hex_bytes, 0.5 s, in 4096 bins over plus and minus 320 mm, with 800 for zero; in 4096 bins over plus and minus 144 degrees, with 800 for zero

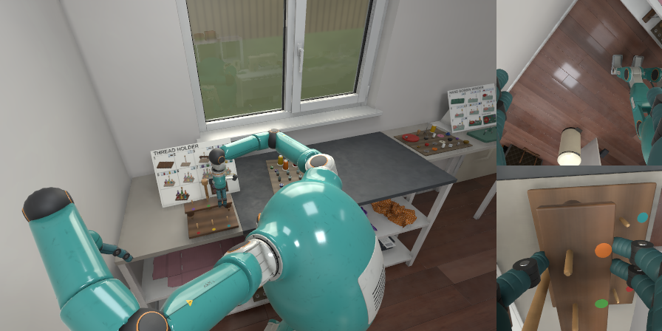R -174 783 892, -5 100 -2, 26 -1 -97, 55, tips 0 -36 145, 12 36 146, -12 36 146. L -383 533 340, 0 100 0, 60 0 80, 126, tips 0 75 145, 12 -74 147, -12 -74 147. Base. Camera 892, -3 56 83, 100 6 0

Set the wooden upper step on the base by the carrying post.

8177FF845800800800ADB800800800800800800800800800800800800800800800000800800800800800800800800800800800800
